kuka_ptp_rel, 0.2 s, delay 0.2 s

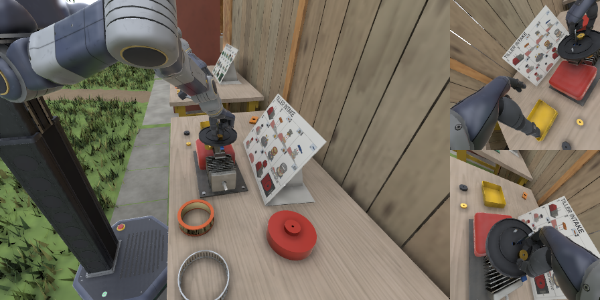R joints 25 103 -122 95 83 -23 28, 502 -24 219, 0 -1 -100, 66 75 -1, 10, tips 16 30 124, 15 67 126, 6 43 69, -10 40 61, -21 40 55. L joints 83 96 -90 107 96 -51 -1, 464 311 322, 0 0 -100, -91 42 0, 94, tips 15 7 124, 24 -102 125, 6 -101 125, -10 -40 66, -21 -39 59. Torso joints 632. Base. Camera 380 -688 606, 18 81 -56, 98 -21 1

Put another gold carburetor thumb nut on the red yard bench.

R: PTP_REL {A1 0.75, A2 -4.81, A3 5.26, A4 2.41, A5 -14.52, A6 -11.45, A7 18.19}
R: GRIP(14.7)
R: SET_thumb({thumb_x 0.2, thumb_y -1.4, thumb_z 1.0})
R: SET_middle({middle_x 0.1, middle_y 0.0, middle_z 1.1})
R: SET_ring({ring_x 0.0, ring_y 0.0, ring_z 1.0})
R: SET_little({little_x -1.0, little_y -0.3, little_z 1.7})
L: PTP_REL {A1 -0.05, A2 -0.05, A3 -0.09, A4 -0.02, A5 -0.09, A6 0.06, A7 0.03}
L: GRIP(93.6)
